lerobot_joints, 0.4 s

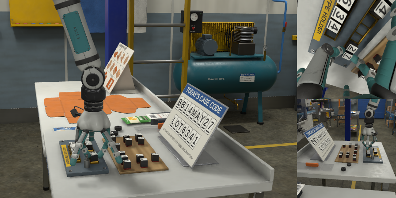R joints 18 50 111 -1 19 11, 502 -143 35, 0 0 -100, 88 -47 0, 86, tips 0 -18 146, 111 -36 130, 9 15 147, -69 95 129, -111 -36 130. Torso joints 863. Base. Camera 178 -1453 563, 35 90 -25, 93 -35 2
{"j1.pos": 17.9, "j2.pos": 50.3, "j3.pos": 111.0, "j4.pos": -0.6, "j5.pos": 18.6, "j6.pos": 10.6, "grip.pos": 54, "thumb_x.pos": 0.0, "thumb_y.pos": -17.9, "thumb_z.pos": 146.4, "index_x.pos": 110.9, "index_y.pos": -36.0, "index_z.pos": 129.7, "middle_x.pos": 8.7, "middle_y.pos": 14.8, "middle_z.pos": 146.9, "ring_x.pos": -69.2, "ring_y.pos": 95.2, "ring_z.pos": 129.4, "little_x.pos": -110.9, "little_y.pos": -36.0, "little_z.pos": 129.7, "t1.pos": 863.0, "forward.pos": 0.0, "left.pos": 0.0, "turn_left.pos": 0.0}

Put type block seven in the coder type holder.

{"j1.pos": 17.8, "j2.pos": 50.7, "j3.pos": 110.7, "j4.pos": -0.6, "j5.pos": 18.4, "j6.pos": 10.7, "grip.pos": 45, "thumb_x.pos": 0.0, "thumb_y.pos": -12.9, "thumb_z.pos": 144.0, "index_x.pos": 112.3, "index_y.pos": -37.0, "index_z.pos": 129.1, "middle_x.pos": 5.8, "middle_y.pos": 6.0, "middle_z.pos": 142.8, "ring_x.pos": -69.1, "ring_y.pos": 94.8, "ring_z.pos": 129.3, "little_x.pos": -112.3, "little_y.pos": -37.0, "little_z.pos": 129.1, "t1.pos": 863.0, "forward.pos": 0.0, "left.pos": 0.0, "turn_left.pos": 0.0}
